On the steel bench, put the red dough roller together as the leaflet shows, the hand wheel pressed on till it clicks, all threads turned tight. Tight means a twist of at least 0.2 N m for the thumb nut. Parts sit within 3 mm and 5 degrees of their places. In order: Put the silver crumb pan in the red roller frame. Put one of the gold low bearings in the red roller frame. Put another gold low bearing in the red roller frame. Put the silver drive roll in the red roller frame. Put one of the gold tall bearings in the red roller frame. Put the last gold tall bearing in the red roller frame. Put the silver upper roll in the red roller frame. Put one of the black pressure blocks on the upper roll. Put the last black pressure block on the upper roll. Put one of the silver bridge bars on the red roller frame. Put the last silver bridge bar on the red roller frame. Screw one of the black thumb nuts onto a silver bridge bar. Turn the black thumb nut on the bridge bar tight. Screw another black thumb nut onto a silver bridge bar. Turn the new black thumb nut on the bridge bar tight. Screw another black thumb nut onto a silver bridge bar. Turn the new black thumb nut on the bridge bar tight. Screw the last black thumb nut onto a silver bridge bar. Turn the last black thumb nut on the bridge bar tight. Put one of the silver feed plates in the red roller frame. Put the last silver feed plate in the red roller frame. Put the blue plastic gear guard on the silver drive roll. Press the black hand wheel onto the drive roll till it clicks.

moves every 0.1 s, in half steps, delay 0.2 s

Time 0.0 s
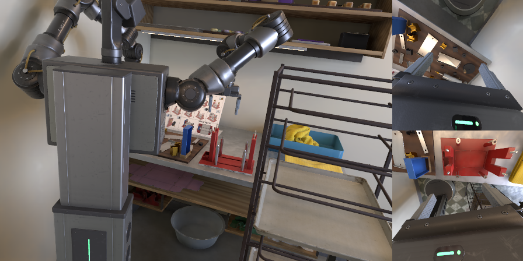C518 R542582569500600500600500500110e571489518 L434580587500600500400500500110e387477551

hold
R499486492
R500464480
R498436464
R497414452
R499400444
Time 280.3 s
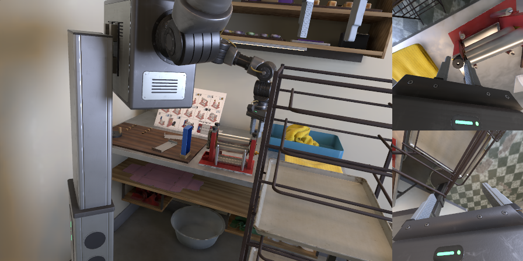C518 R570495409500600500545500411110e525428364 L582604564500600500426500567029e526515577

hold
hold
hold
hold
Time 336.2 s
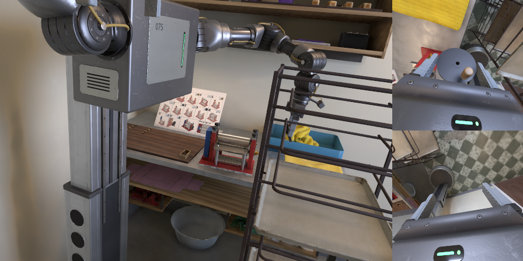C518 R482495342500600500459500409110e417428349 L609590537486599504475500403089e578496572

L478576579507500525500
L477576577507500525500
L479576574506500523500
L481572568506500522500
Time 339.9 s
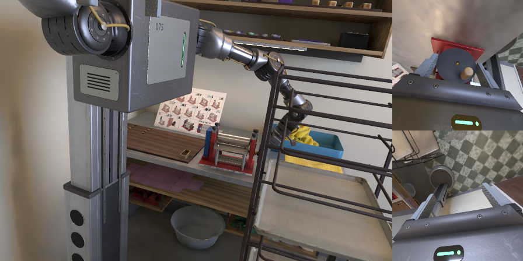C518 R482495343500600500458500409110e417428349 L593629569452587513474500403089e582524561

L473500507
L467498509
L463498510
L463498512501498506500
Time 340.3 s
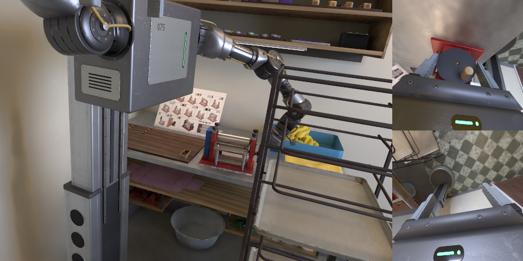C518 R483496342500600500458500409110e417428349 L592629569454588513474500403089e581522564

R490498501
hold
hold
L482500506
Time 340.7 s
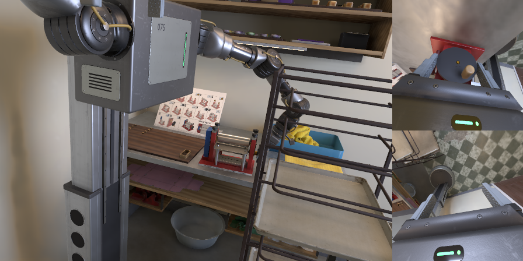C518 R483496342500600500458500409110e417428349 L591629569454588512474500403089e580522565

L494500503
L500500500
L506500499
L510500499
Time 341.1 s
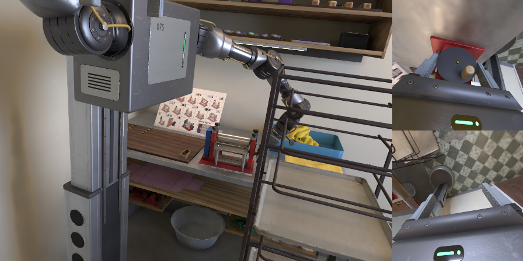C518 R482495343500600500459500409110e418428349 L591629569453587512475500403089e581523562

R500500500 L514500497
L514500495
hold
R500500500
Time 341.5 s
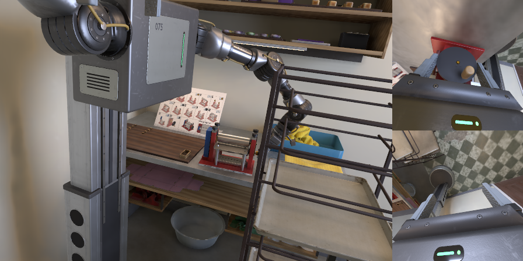C518 R482495343500600500459500409110e417428349 L593629569451586512475500403089e583525559

hold
hold
L500500498
L494500499
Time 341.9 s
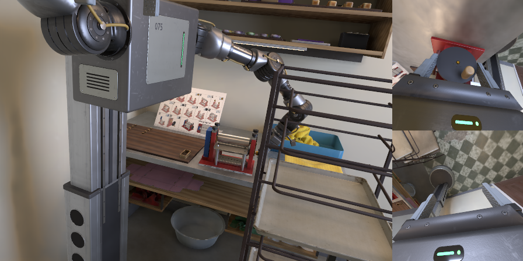C518 R481495343500600500459500409110e417428349 L592629569451586513475500403089e583525559

R504500500 L494500501
L494500501500500500515
hold
hold
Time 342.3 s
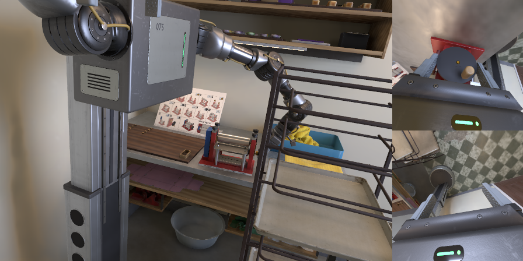C518 R482495343500600500458500409110e417428349 L592629569451586513474500403089e582524560

hold
L500496500
L500480500
L500460500
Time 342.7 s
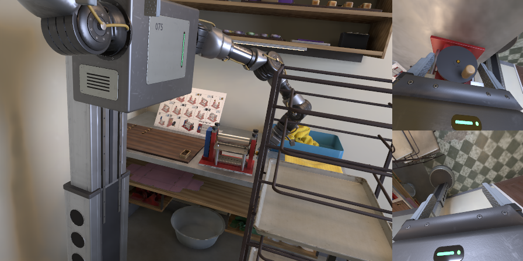C518 R481495343500600500459500409110e417428349 L591629569451586513475500403104e582524561

L502438500497500494500
L502422498495500486500
L501408494494500480500
L501402488494500478506
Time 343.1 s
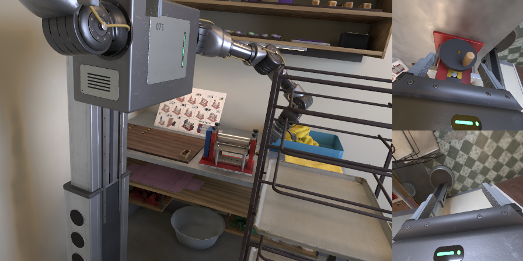C518 R482495342500600500459500409110e417428349 L592616569457590511474500403104e579514570

L502398480494500478500
L501398474494500478500
L501400466494500478500
Re500500500 L498404462494500478500e458456540
